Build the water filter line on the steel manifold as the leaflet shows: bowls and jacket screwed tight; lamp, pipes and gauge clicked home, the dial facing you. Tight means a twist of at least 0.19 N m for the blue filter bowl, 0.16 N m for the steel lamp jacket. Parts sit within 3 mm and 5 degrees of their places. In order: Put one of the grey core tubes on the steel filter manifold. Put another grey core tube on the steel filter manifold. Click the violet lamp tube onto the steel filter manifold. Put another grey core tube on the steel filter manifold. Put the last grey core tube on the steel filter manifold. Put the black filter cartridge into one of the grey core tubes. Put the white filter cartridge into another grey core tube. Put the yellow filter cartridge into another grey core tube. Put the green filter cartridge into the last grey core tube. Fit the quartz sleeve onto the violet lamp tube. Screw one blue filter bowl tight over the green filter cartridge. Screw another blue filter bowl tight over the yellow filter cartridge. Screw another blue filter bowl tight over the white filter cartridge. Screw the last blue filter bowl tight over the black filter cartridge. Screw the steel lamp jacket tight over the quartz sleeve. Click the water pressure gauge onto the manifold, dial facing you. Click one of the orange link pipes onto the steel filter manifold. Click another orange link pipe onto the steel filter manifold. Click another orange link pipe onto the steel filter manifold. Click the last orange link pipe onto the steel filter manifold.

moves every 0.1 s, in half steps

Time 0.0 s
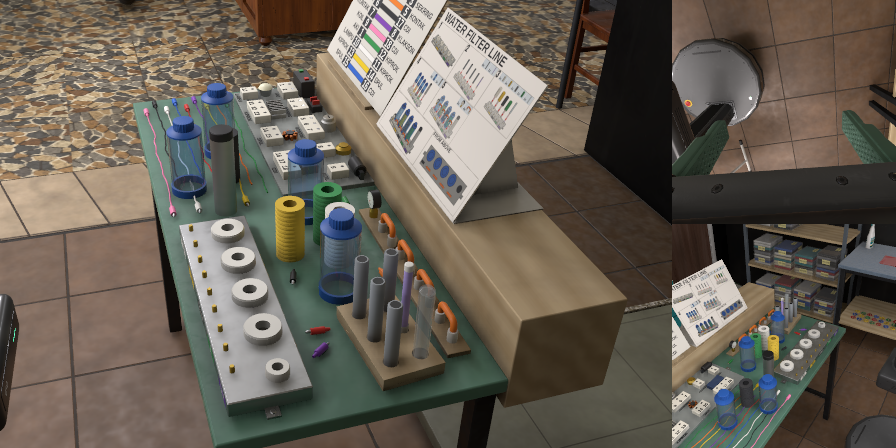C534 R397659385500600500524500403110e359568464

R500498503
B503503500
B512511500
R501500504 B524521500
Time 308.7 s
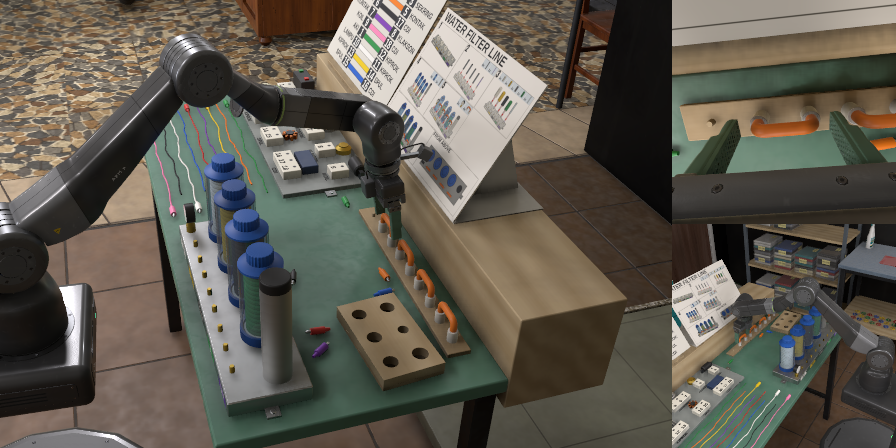C534 R532728592513599504530500405086e444631562

R497526497
R497518497
R499508499
hold
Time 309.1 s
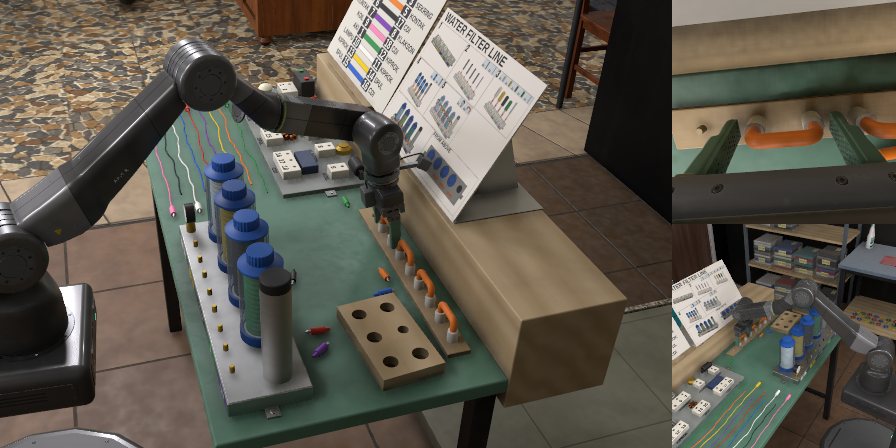C534 R532732591513599504530500405086e445633563

hold
R500498500500500500479
hold
R499498499
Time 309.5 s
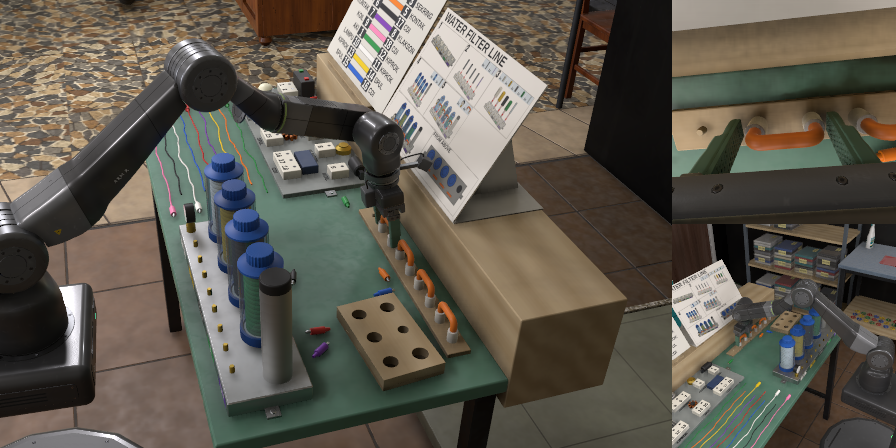C534 R532732592513599504530500405072e445633563

hold
hold
hold
R499498499501500499492
hold
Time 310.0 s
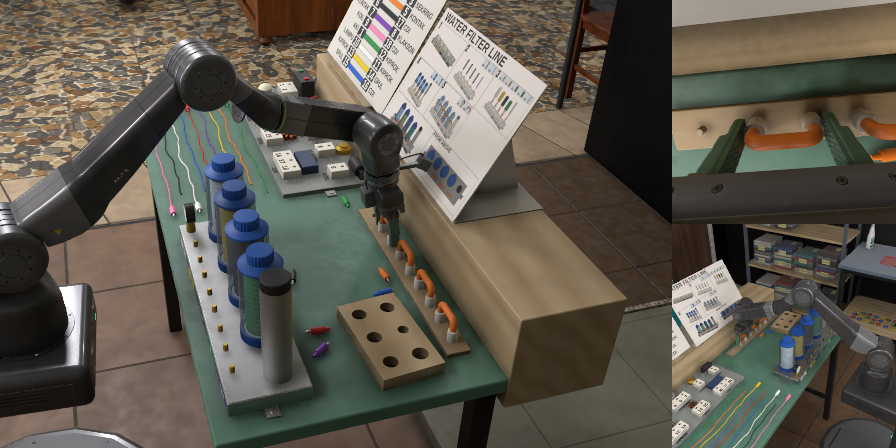C534 R532732592514599505530500405072e445633563

hold
hold
R499484499500500500490
R499468499
R496450498
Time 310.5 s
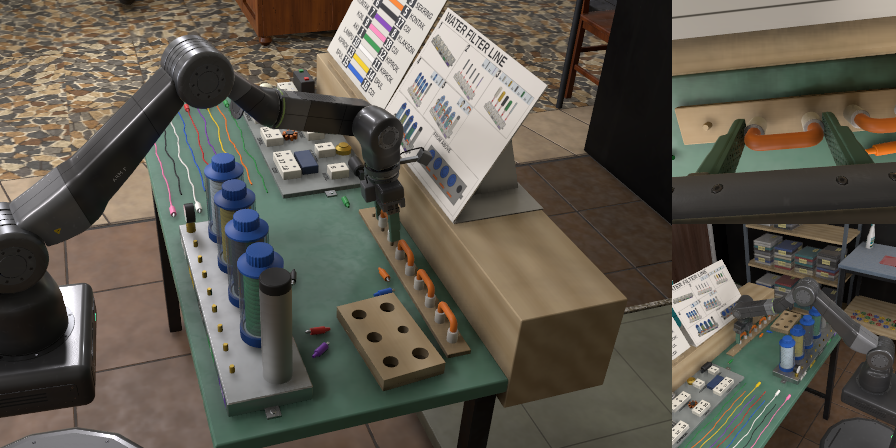C534 R532728591514599505530500405072e444631562

R492440497
R485436495
R479440495
R472442493
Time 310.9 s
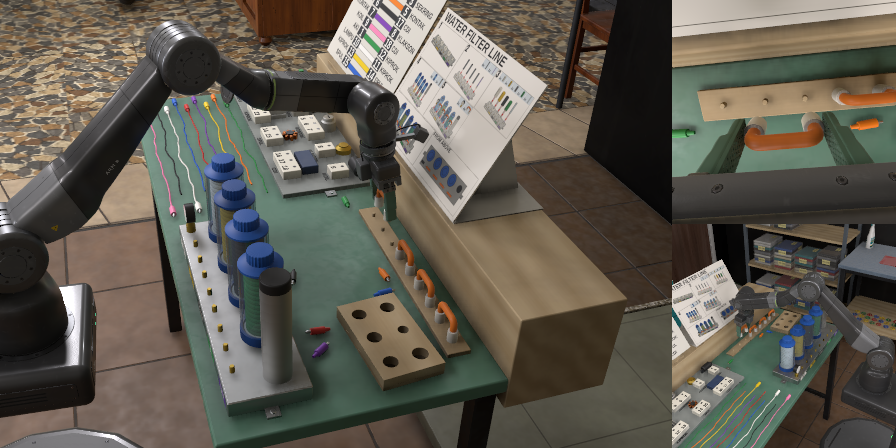C534 R528714591514599505530500405072e439624560

R465442491
R455444487
R448444485
R441446483
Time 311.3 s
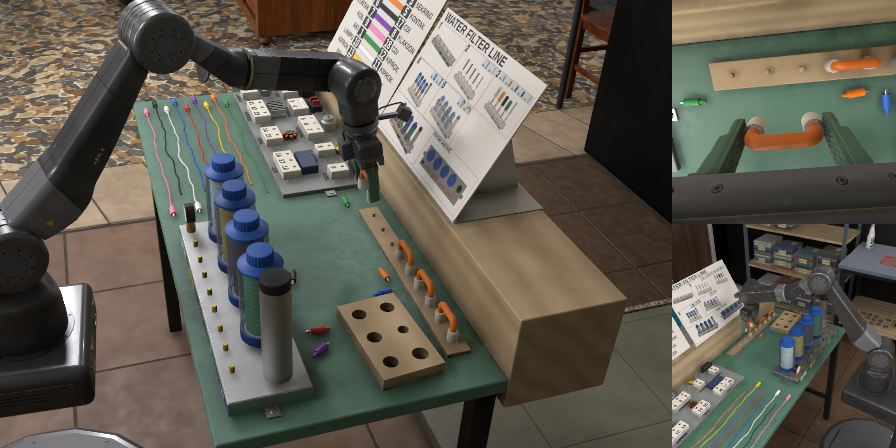C534 R518702588514599505530500405072e430614556

R436448483
R429452481
R425454479
R418456478
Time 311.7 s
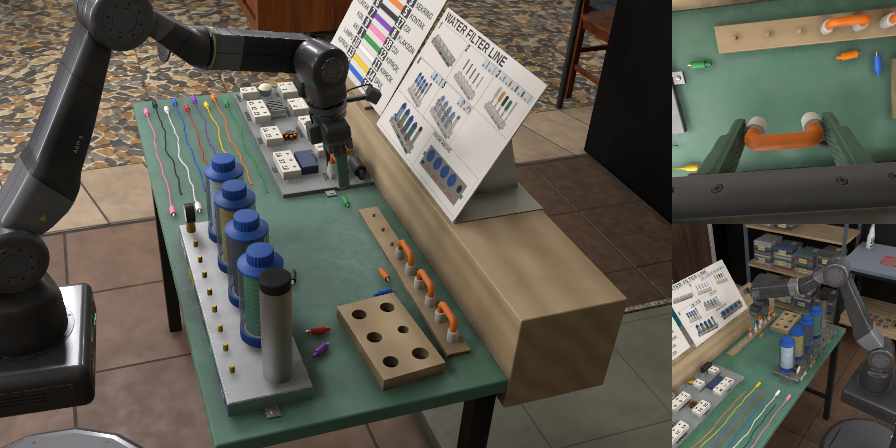C534 R503692584514599505530500405072e416602550

R412458477
R408460476
R404460474
R402462473
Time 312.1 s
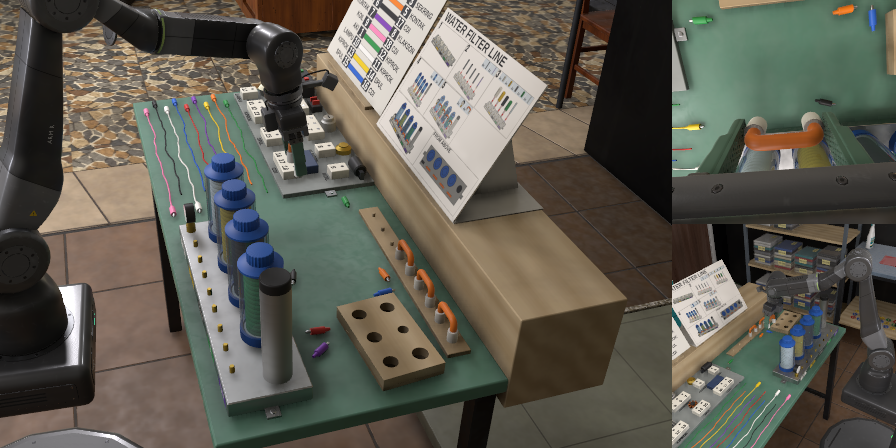C534 R482683578514599505530500405072e398592541

R404464474
R406468474
R409472477
R416480479
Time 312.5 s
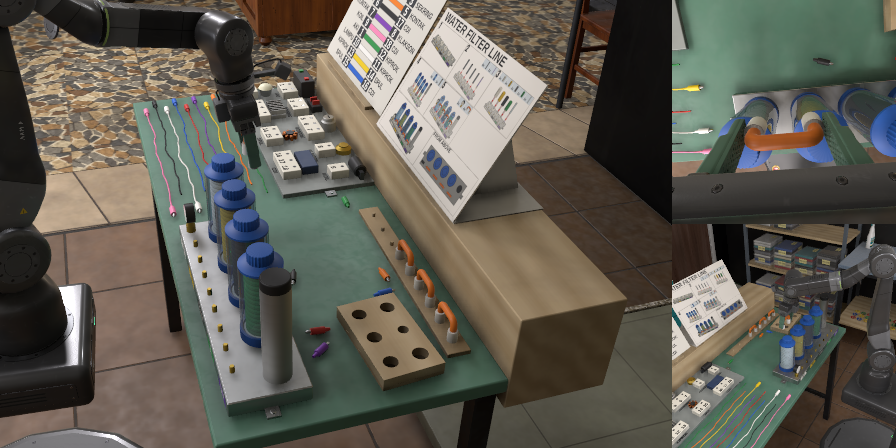C534 R462677573514599505530500405072e380586530

R425488479
R432496481
R437504484
R446512485
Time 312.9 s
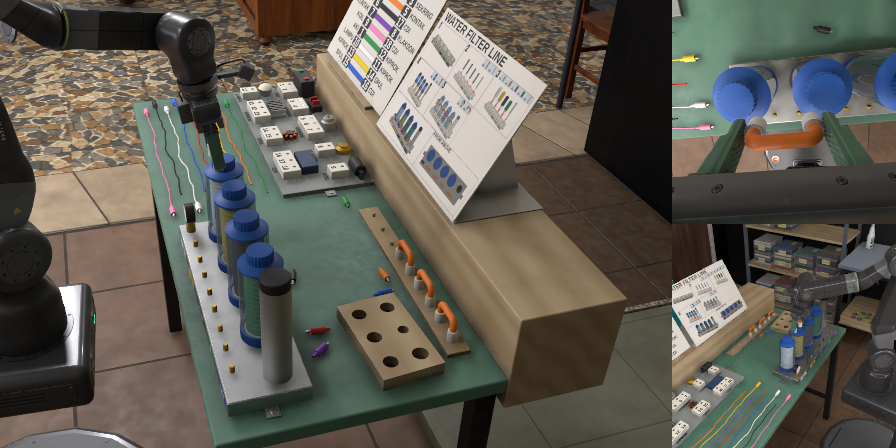C534 R447677569514599505530500405072e369585520

R454518488
R462524491501500501500
R468532491
R475540493
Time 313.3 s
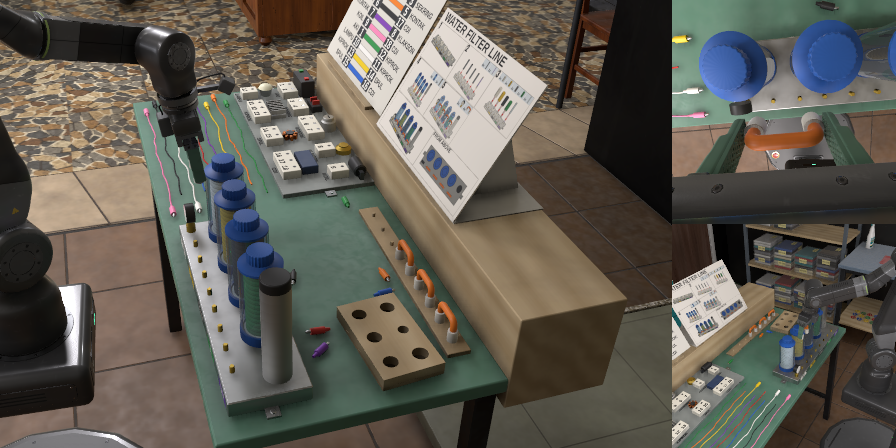C534 R439683567513599505530501405072e364585516

R480548493
R487558495
R493566498
R497576500
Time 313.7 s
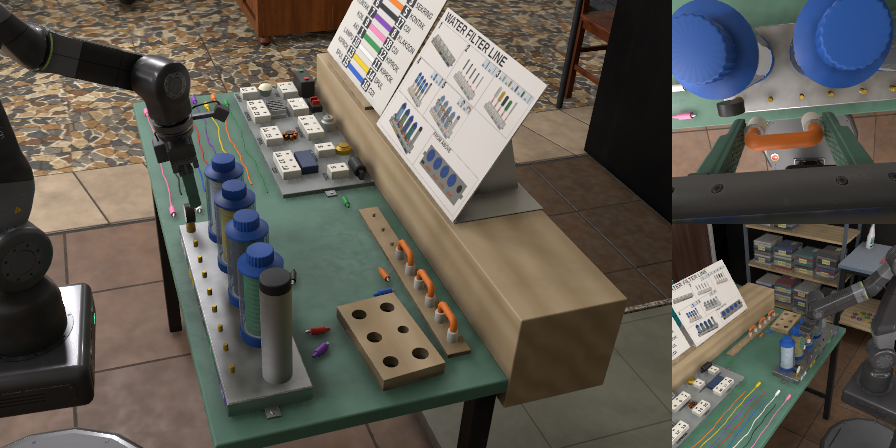C534 R437697566513599505530501405072e367585519

R500584500
R501582499
R500572497
R499558499
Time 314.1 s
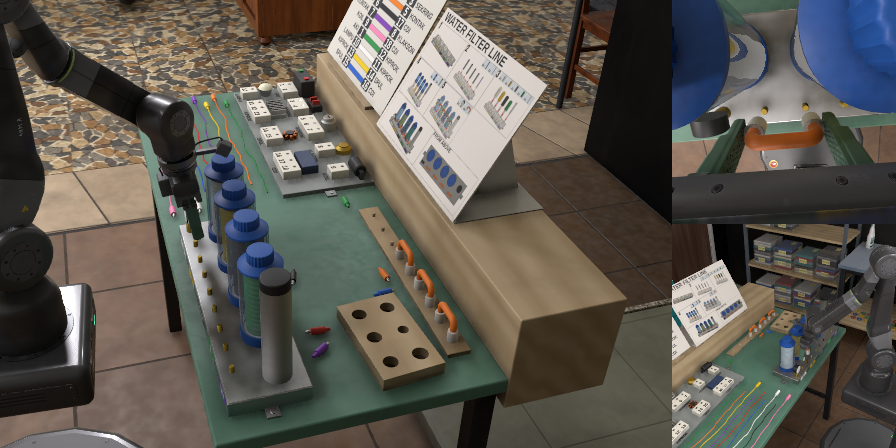C534 R437714566513599505530501405072e377586530

R499546499
R499534499
R500522500
R500512500
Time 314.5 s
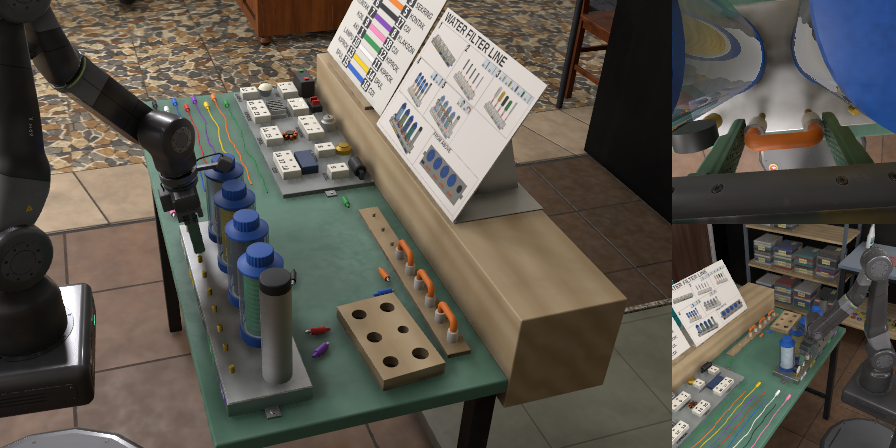C534 R437721566513599505530501405072e383587536

hold
hold
hold
R501504499
R501512499499500501500
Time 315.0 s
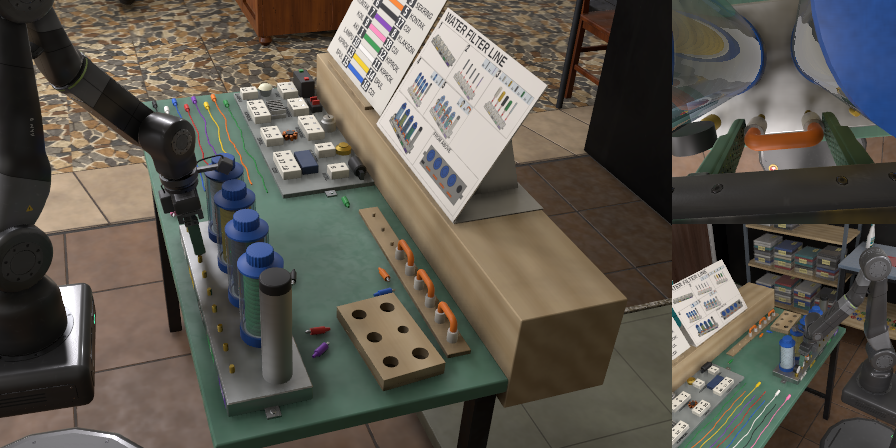C534 R437722566513599505530501405072e384588537

R501516499
R500516500
R499516499
R499516499
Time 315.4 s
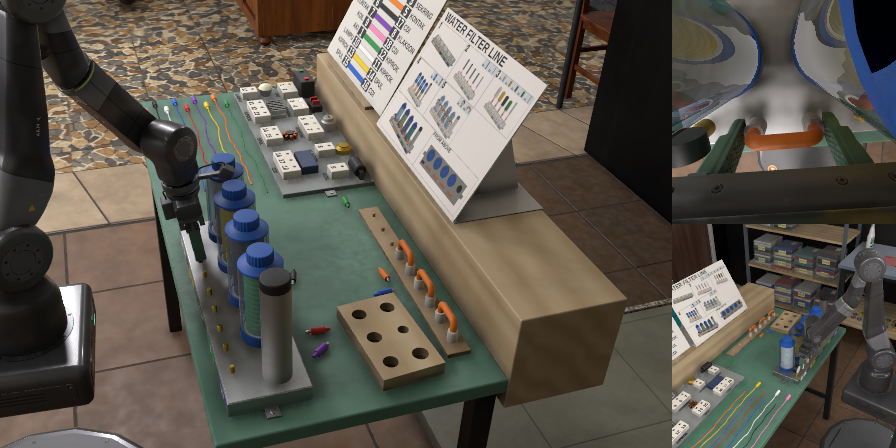C534 R437726566513599504530500405072e387589541

R499516499
R500516500
R500518500
R500524500
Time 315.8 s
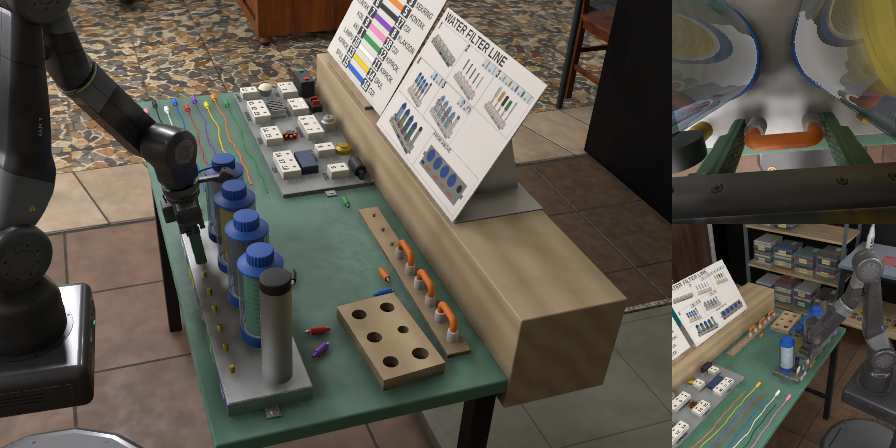C534 R437727566513599504530500405072e388590542

R499524499
R499524499499500501500
hold
hold
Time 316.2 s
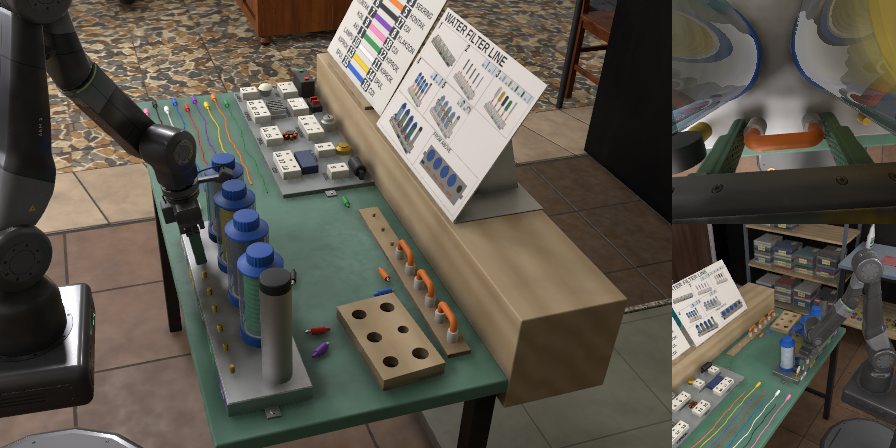C534 R437728566514599504530500405072e389590543

R499512499
R499502499
R499496499
R499492499
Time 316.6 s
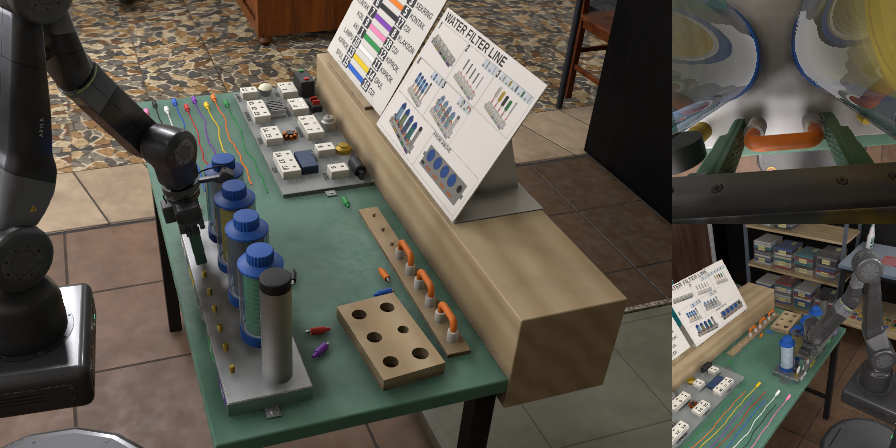C534 R437728566513599504530500405072e388590542

hold
hold
R499492499500500500511
hold
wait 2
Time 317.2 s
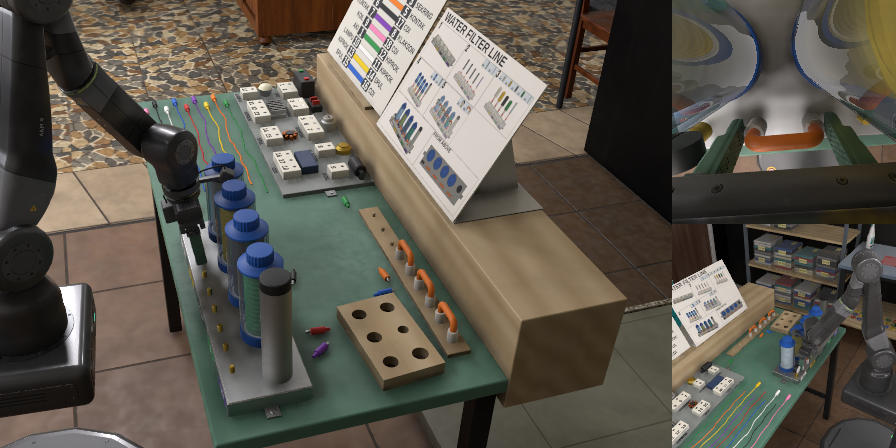C534 R437727567513599504530500405083e388590542

hold
hold
hold
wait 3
R501502499
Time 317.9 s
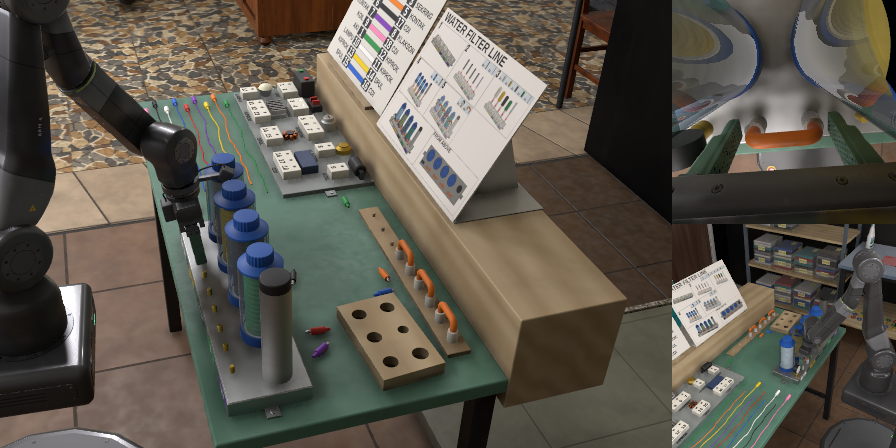C534 R437727566513599504530500405083e388589542

hold
hold
hold
R499484499
R499466499
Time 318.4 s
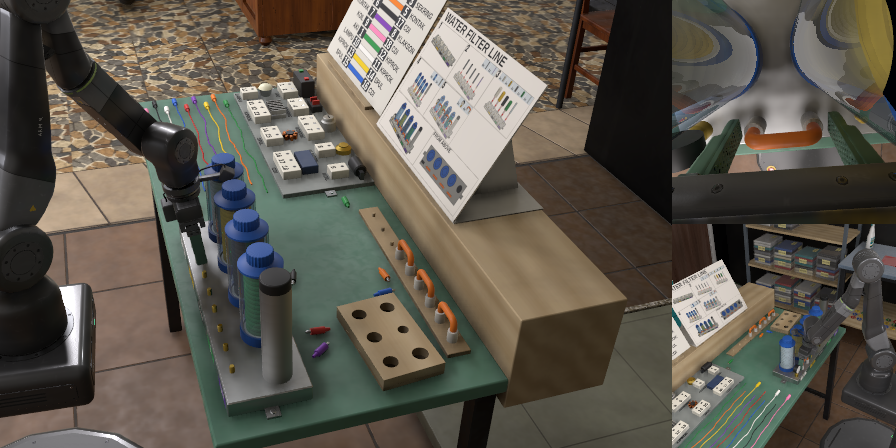C534 R437726566513599504530500405083e387589541

R499442499
R500424500500500500503
R499410499
R500402500
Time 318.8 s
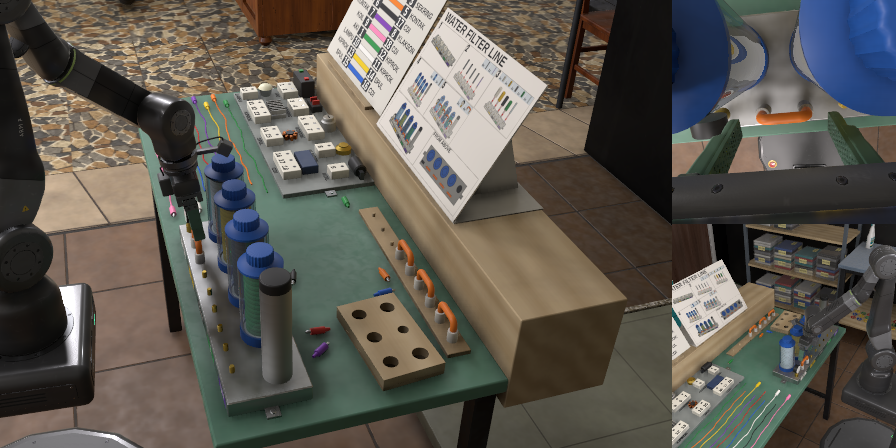C534 R437710566513599504530500405085e376586528

R500408500
R503418500
R510432499
R516442499
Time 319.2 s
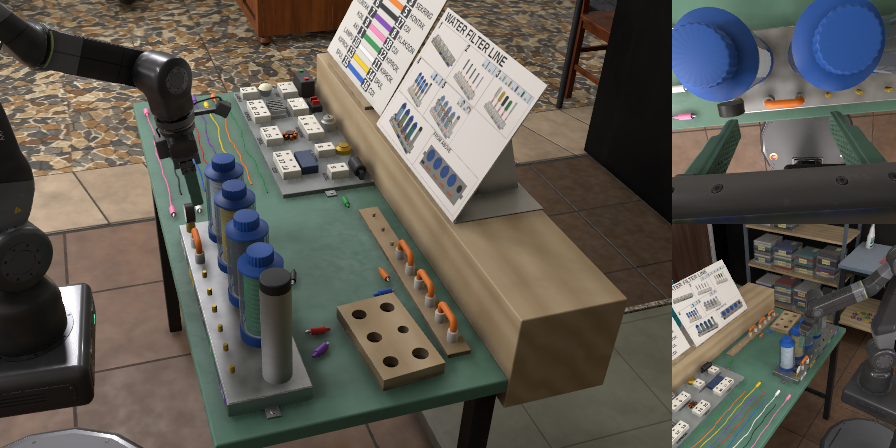C534 R438691566513599504530500405086e367585518

R524452500
R530460500
R538466500
R545472499
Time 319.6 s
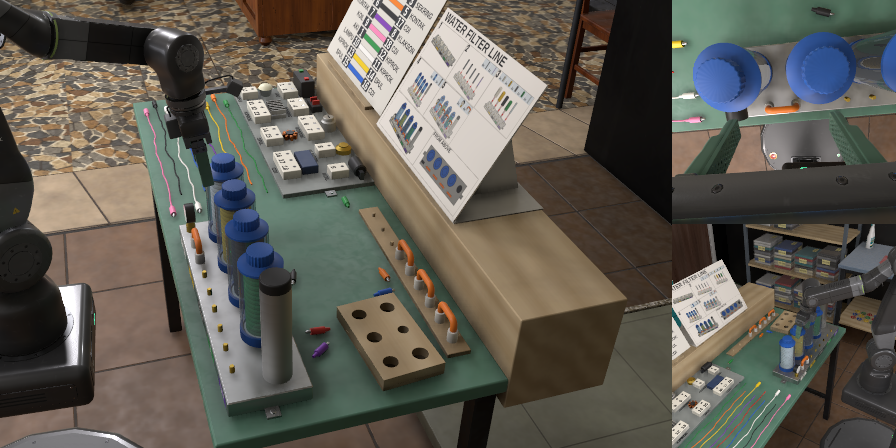C534 R444682566513599504530500405086e367585518

R554480500
R562486500
R568494500
R572500499501498499500
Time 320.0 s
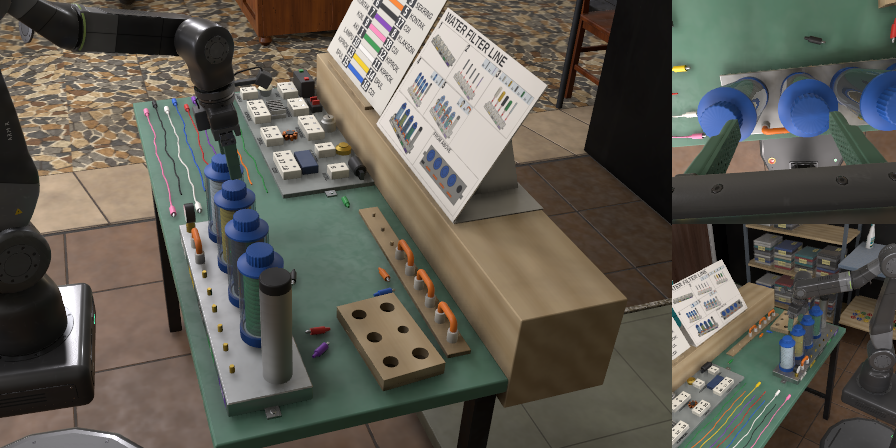C534 R458679567513599504530500405086e375585525

R582508498
R592514500
R600522501
R605526499
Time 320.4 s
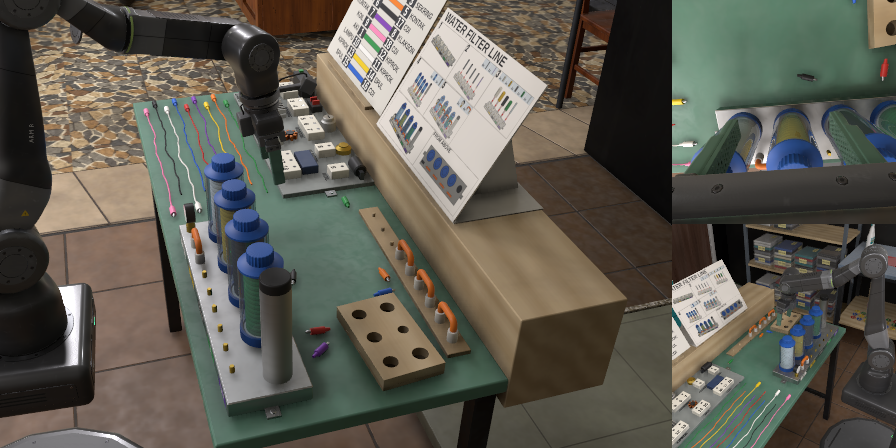C534 R478682567513599505531501405086e391588533

R606530501
R605530499
R605530499
R605530499
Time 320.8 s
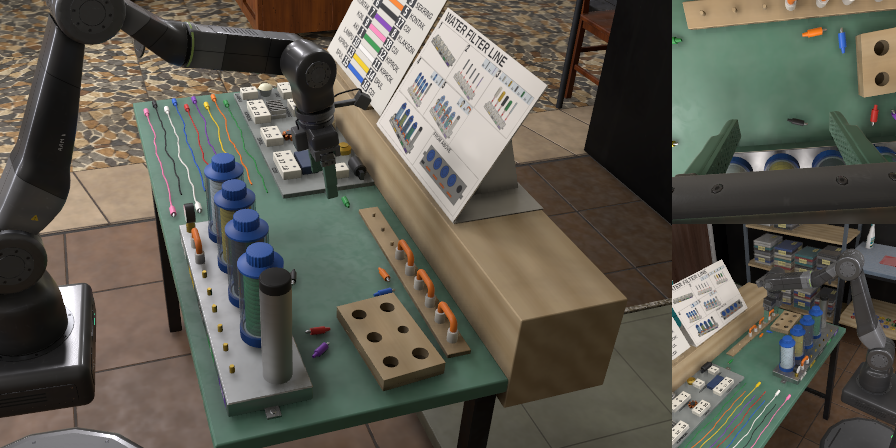C534 R502689567512599505531501405086e411597541

R599532499
R592532500
R584532500500500497500
R574536501
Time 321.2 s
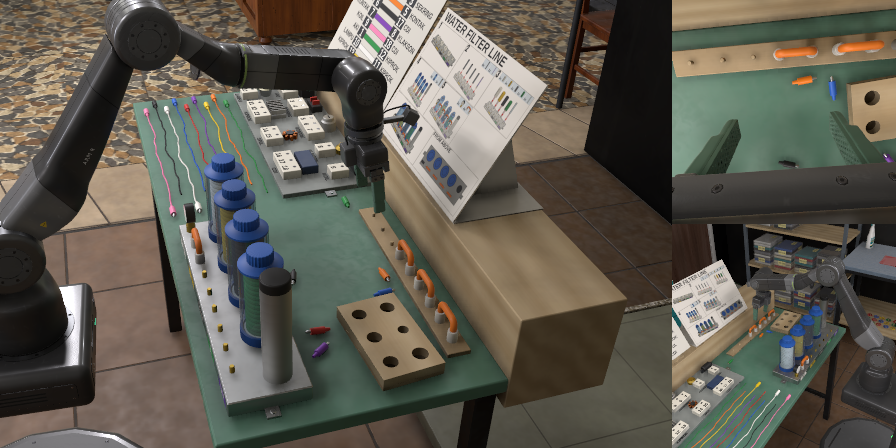C534 R523696568513599505531500405086e429609545

R562540500
R554542500
R545546499
R537548499
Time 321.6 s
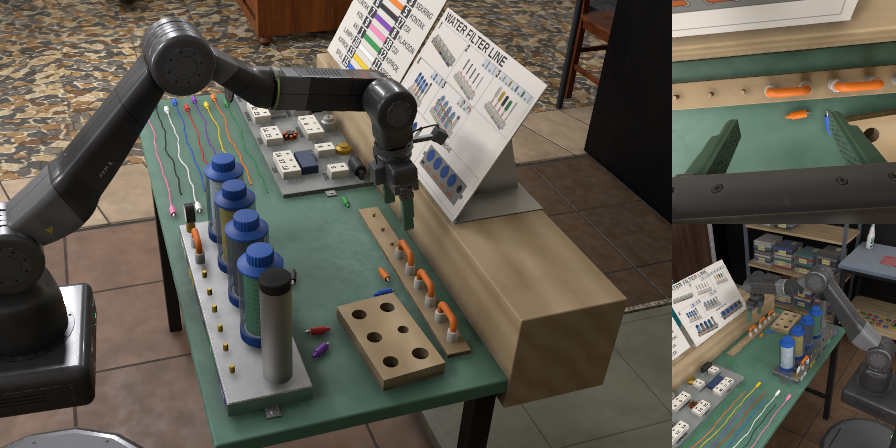C534 R535706568513599505531500405086e441620548

R524548500
R513544499
R504536499
R501524499
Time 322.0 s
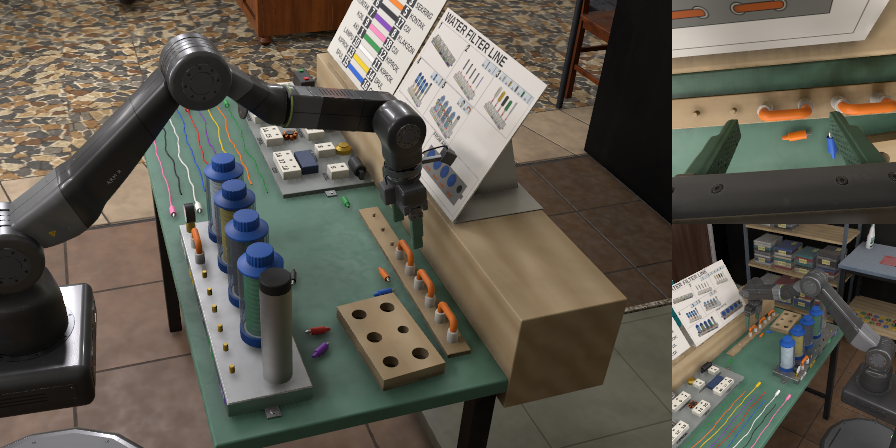C534 R539716568513599505531500405086e446626549

R500510500
hold
R499498499
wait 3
R497498500
R497496500
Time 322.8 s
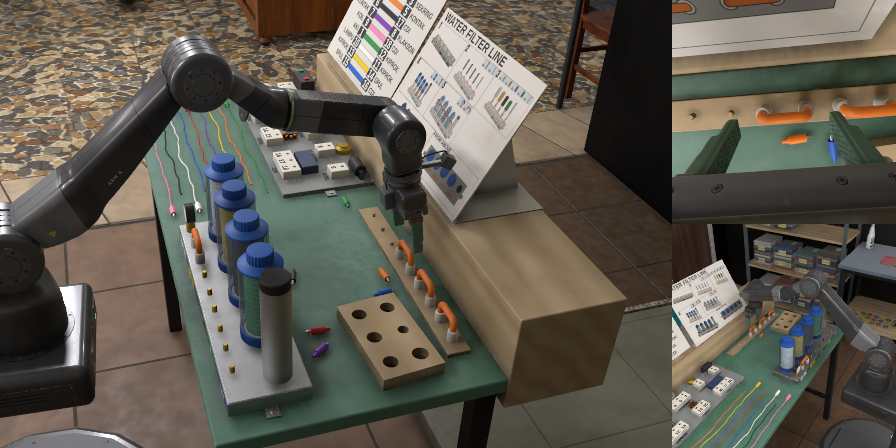C534 R540717568514599505531500405086e446626549

hold
R497498500
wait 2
R499510499
R499524499
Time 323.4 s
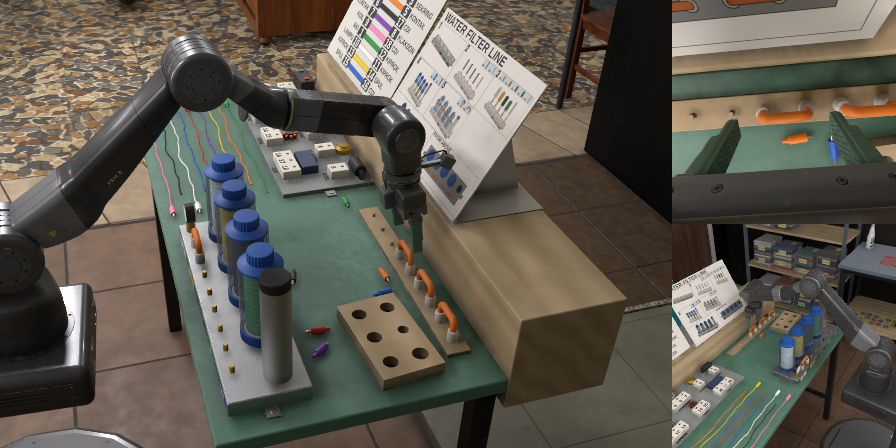C534 R539718568514599505531500405086e446627549

R499538499
R499546499
R497544500
R499536499
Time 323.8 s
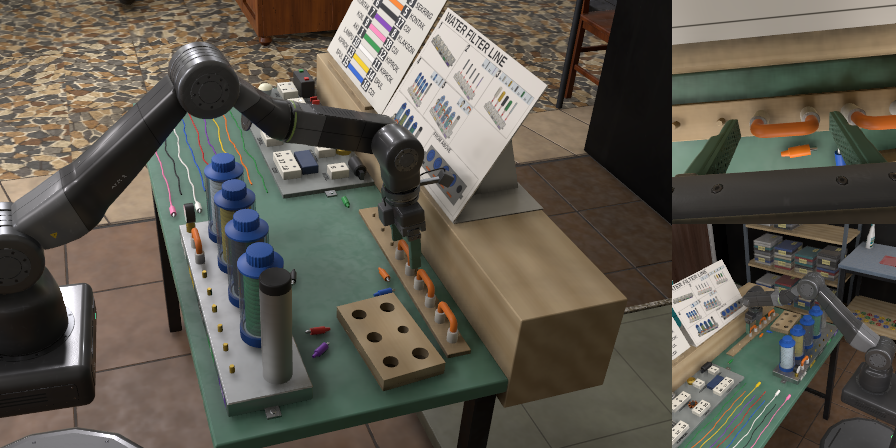C534 R539728568513599505531500405086e449630550

R499526499
R499518499
R497508500
R497502500
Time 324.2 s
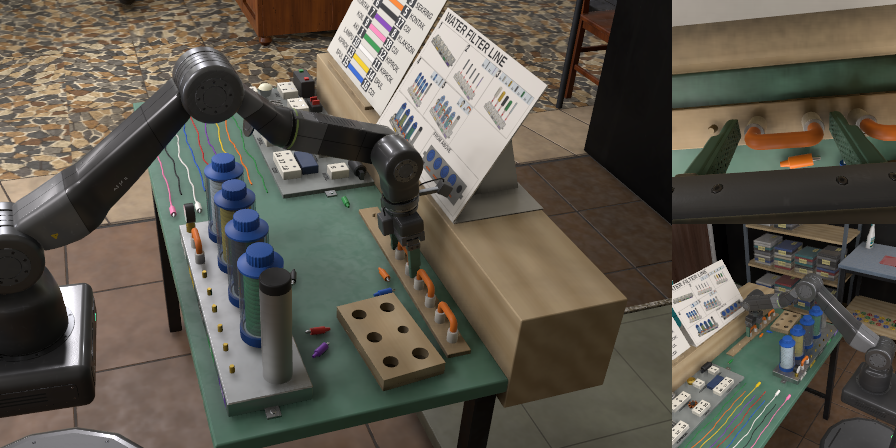C534 R539732568513599505531500405086e450632551

hold
R499498499499500499480
hold
R499498499500500500500
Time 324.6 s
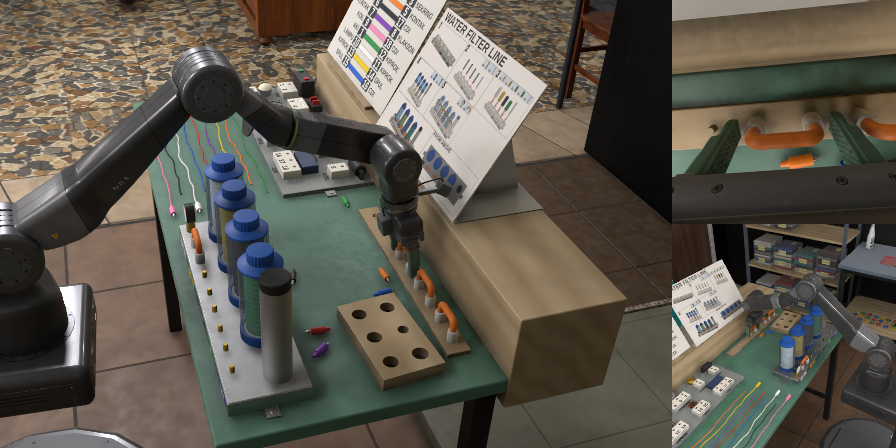C534 R539732568514599504531500405086e450632551

hold
hold
R499498501
hold
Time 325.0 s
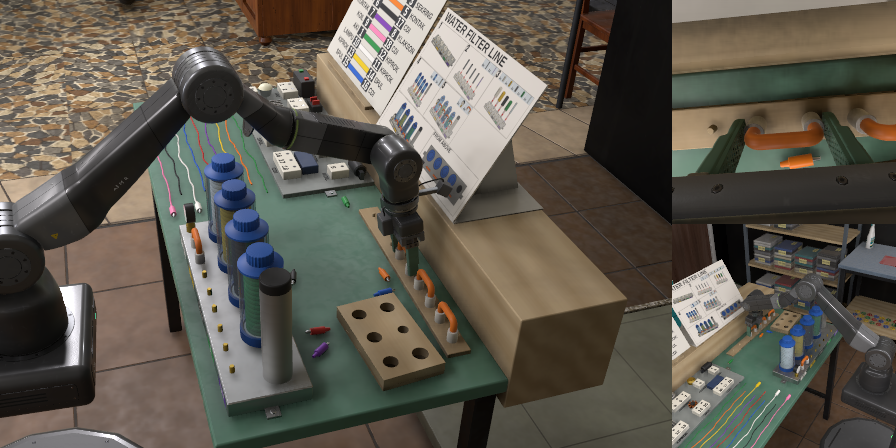C534 R539732568514599504531500405072e450632551

R499498499500500500492
hold
hold
hold
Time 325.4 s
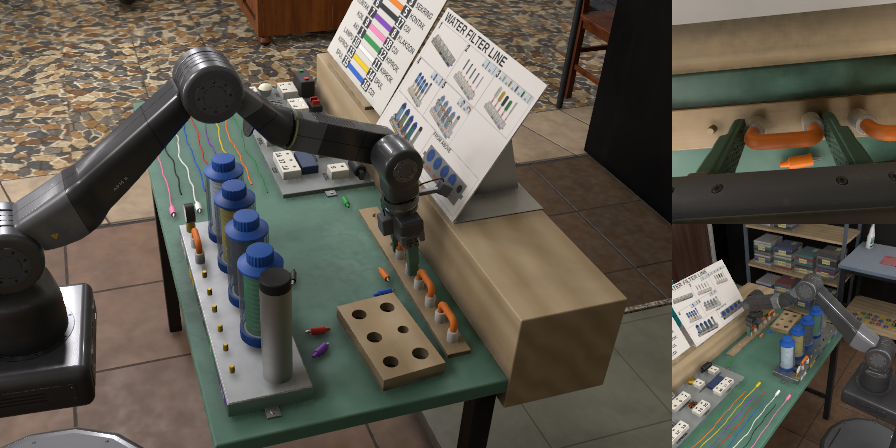C534 R540732568514599504531500405072e450632551

R497484500500500500490
R497466500
R496448498
R492440497
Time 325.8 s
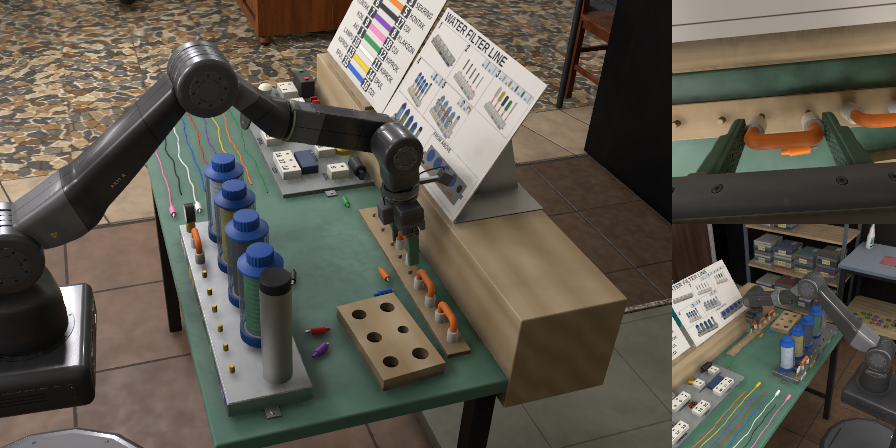C534 R539724568514599504531500405072e448629550

R486436497
R479440495
R471442492
R464442490
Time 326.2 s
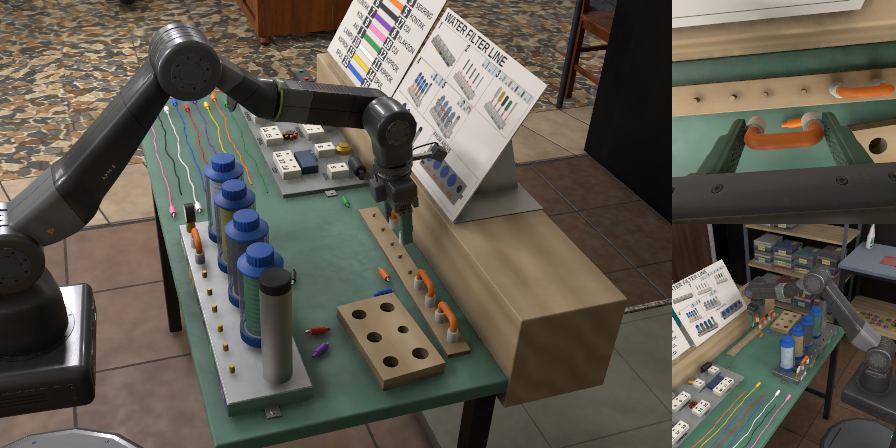C534 R534711566514599504531500405072e442621548

R457442488
R450444486
R443448485
R436450483
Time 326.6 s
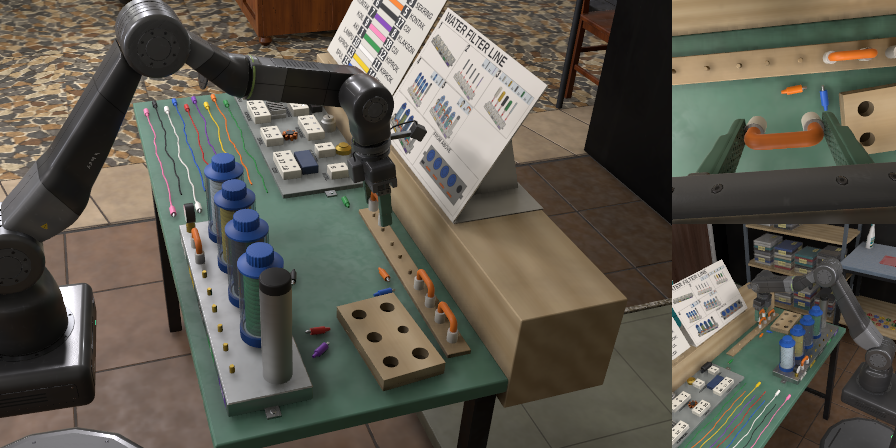C534 R523700563514599504531500405072e431610544

R429452481
R423454478
R416456476
R411458476
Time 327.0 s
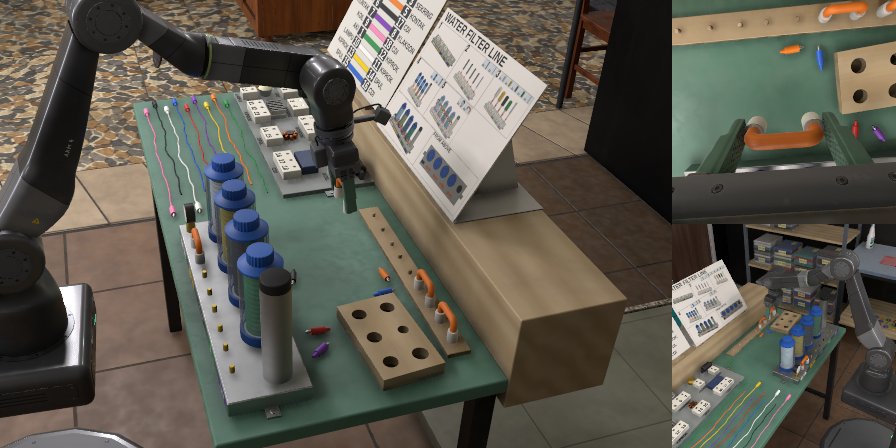C534 R505690558514599504531500405072e415598539

R405458476
R404460474
R402462473
R404464474
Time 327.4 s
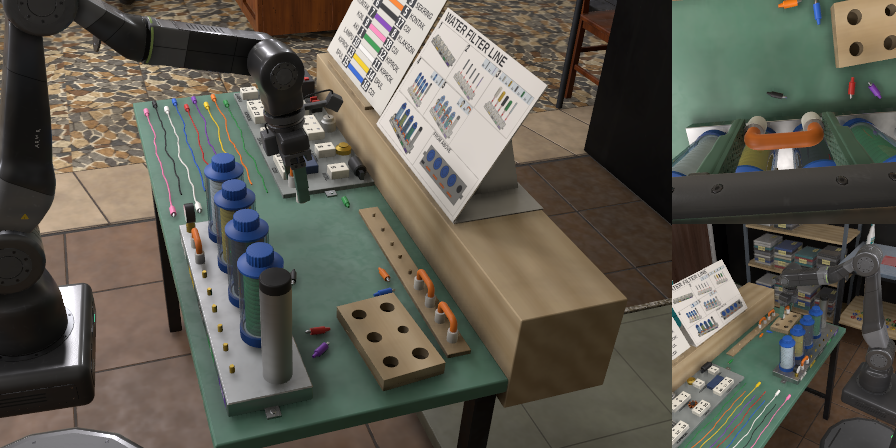C534 R484682552514599504531500405072e395589531

R408468476
R412474477
R419482479
R426490478
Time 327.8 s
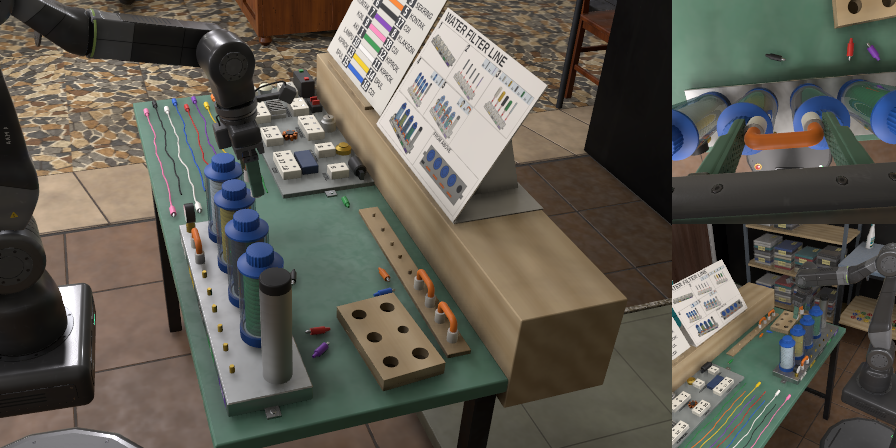C534 R466677547514599504531500405072e376585523

R433498480
R440504484
R447510486
R454518488
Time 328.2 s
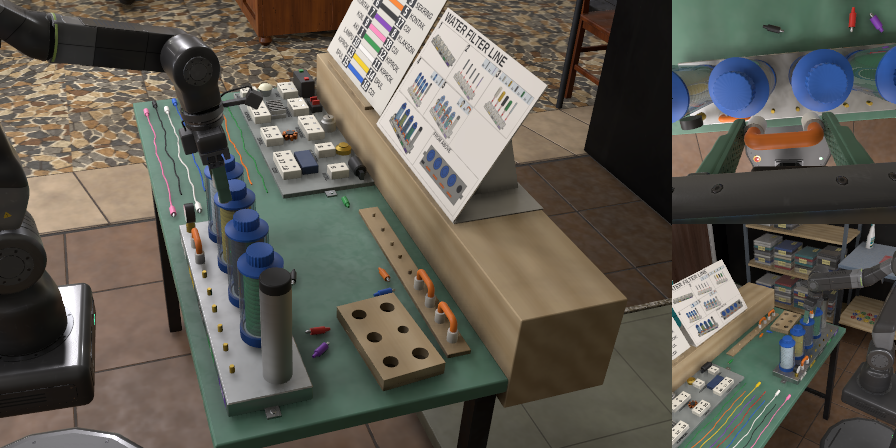C534 R453678544514599504531500405072e364585517

R461526490
R468530491
R475538493
R482546495
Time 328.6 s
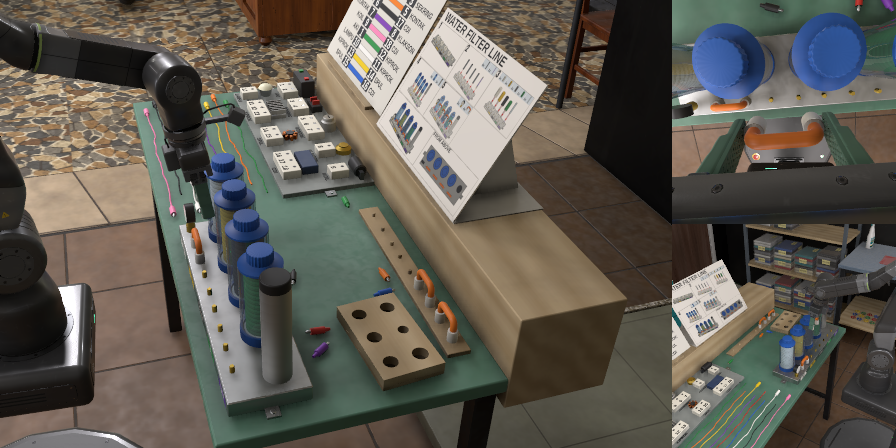C534 R446686542514599504531500405072e360585515

R487556498
R493564498
R497576500
R499586499
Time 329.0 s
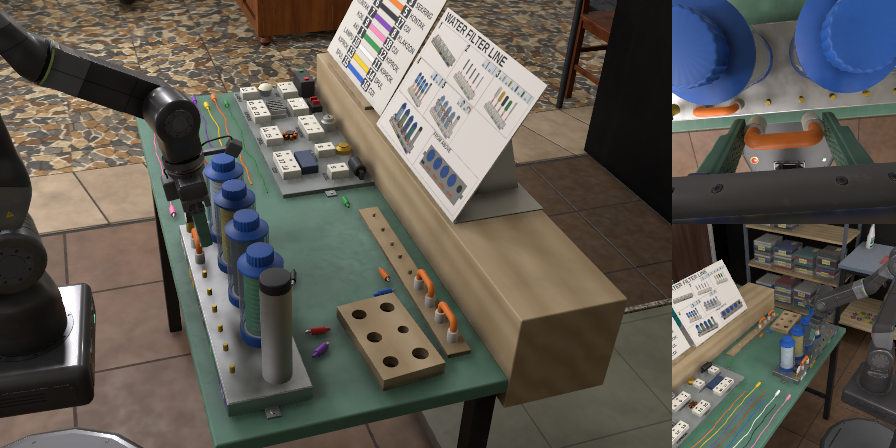C534 R445702542513599504531500405072e367585519

R500582500500498500500
R500572500
R499560499
R499548499
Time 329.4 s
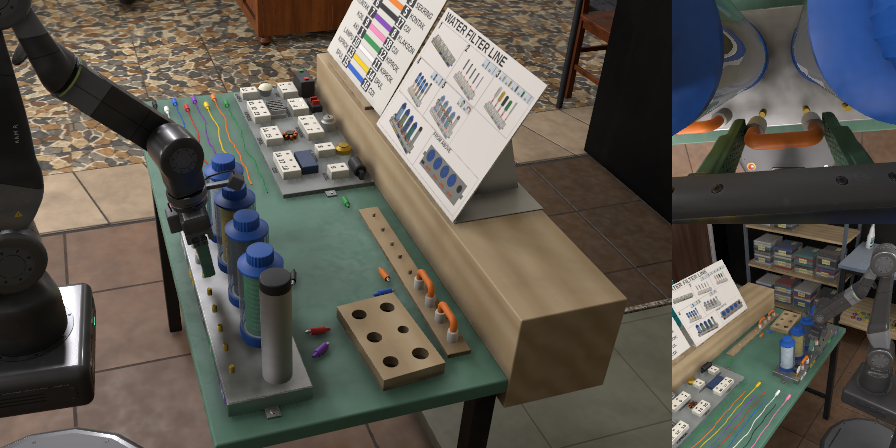C534 R445717542513599504532500405072e381586526

R499534499
R500524500
R500512500
hold
